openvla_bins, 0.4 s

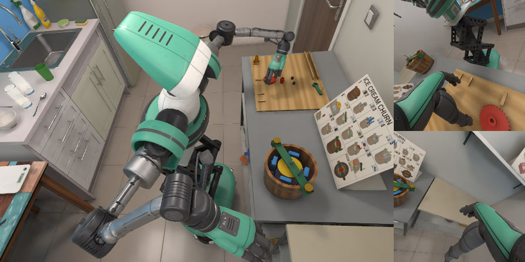R 93 237 529, 13 59 80, 94 19 -29, 96, tips 15 -12 123, 21 106 124, 4 106 125, -13 107 122, -28 104 102. L 423 -305 1304, 13 60 79, 56 -70 44, 86, tips 15 4 124, 24 -97 126, 6 -97 125, -10 -40 66, -22 -39 60. Base. Camera 1004, -13 -59 -80

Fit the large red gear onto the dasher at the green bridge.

128 128 128 128 128 128 255 128 128 128 128 128 128 128 128 128 128 128 128 128 128 128 138 105 171 127 122 121 226 128 128 128 128 128 128 128 128 128 128 128 128 128 128 128 128 128 128
